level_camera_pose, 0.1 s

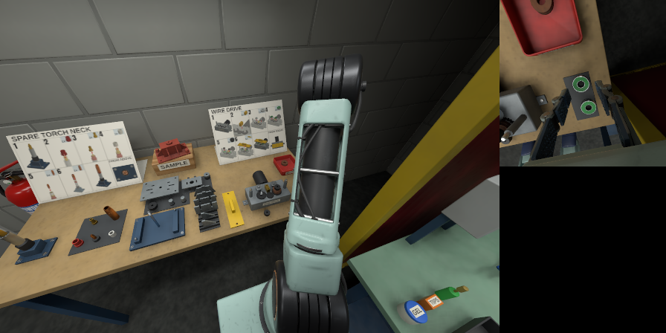R 275 567 550, 0 100 1, 95 0 31, 52. Base. Camera 1477, 0 67 74, 100 0 0
R569642388500600501595500531052 B500500500

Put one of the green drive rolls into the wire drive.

R569643388500600500595500531052
